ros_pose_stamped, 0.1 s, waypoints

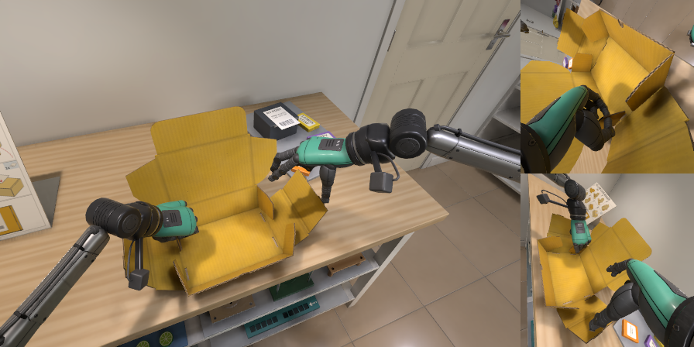R 493 -145 201, 14 16 -98, 66 72 21, 96, tips 15 -12 123, 24 105 125, 6 102 126, -9 40 66, -21 39 59. L 558 118 53, 37 16 -91, -6 99 14, 0, tips 18 -36 106, 20 -50 107, 7 -45 62, -10 -43 56, -22 -42 51. Base. Camera 183 72 614, 64 -27 -72, -35 -94 3
right_pose: {position: {x: 0.4932, y: -0.1452, z: 0.2014}, orientation: {x: 0.361, y: 0.927, z: 0.098, w: 0.035}}
right_gripper: {position: 0.0960}
right_thumb: {thumb_x: 0.0151, thumb_y: -0.0122, thumb_z: 0.1230}
right_index: {index_x: 0.0237, index_y: 0.1047, index_z: 0.1247}
right_middle: {middle_x: 0.0059, middle_y: 0.1020, middle_z: 0.1257}
right_ring: {ring_x: -0.0095, ring_y: 0.0402, ring_z: 0.0658}
right_little: {little_x: -0.0213, little_y: 0.0393, little_z: 0.0594}
left_pose: {position: {x: 0.5576, y: 0.1183, z: 0.0526}, orientation: {x: -0.016, y: 0.978, z: 0.077, w: 0.193}}
left_gripper: {position: 0.0000}
left_thumb: {thumb_x: 0.0180, thumb_y: -0.0363, thumb_z: 0.1065}
left_index: {index_x: 0.0195, index_y: -0.0502, index_z: 0.1075}
left_middle: {middle_x: 0.0066, middle_y: -0.0449, middle_z: 0.0623}
left_ring: {ring_x: -0.0099, ring_y: -0.0431, ring_z: 0.0559}
left_little: {little_x: -0.0220, little_y: -0.0422, little_z: 0.0508}
base: {forward: 0.0000, left: 0.0000, turn_left: 0.000}

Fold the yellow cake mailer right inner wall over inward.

right_pose: {position: {x: 0.4891, y: -0.1634, z: 0.1897}, orientation: {x: 0.429, y: 0.893, z: 0.130, w: 0.044}}
right_thumb: {thumb_x: 0.0151, thumb_y: -0.0124, thumb_z: 0.1232}
right_index: {index_x: 0.0240, index_y: 0.1054, index_z: 0.1244}
right_middle: {middle_x: 0.0059, middle_y: 0.1060, middle_z: 0.1250}
right_ring: {ring_x: -0.0095, ring_y: 0.0398, ring_z: 0.0651}
right_little: {little_x: -0.0211, little_y: 0.0385, little_z: 0.0588}
left_pose: {position: {x: 0.5592, y: 0.1204, z: 0.0479}, orientation: {x: -0.014, y: 0.979, z: 0.079, w: 0.188}}
left_gripper: {position: 0.0001}
left_thumb: {thumb_x: 0.0189, thumb_y: -0.0552, thumb_z: 0.0946}
left_index: {index_x: 0.0233, index_y: -0.0323, index_z: 0.0939}
left_middle: {middle_x: 0.0066, middle_y: -0.0449, middle_z: 0.0622}
left_ring: {ring_x: -0.0101, ring_y: -0.0425, ring_z: 0.0557}
left_little: {little_x: -0.0216, little_y: -0.0422, little_z: 0.0507}
base: {forward: 0.0000, left: -0.0001, turn_left: 0.000}
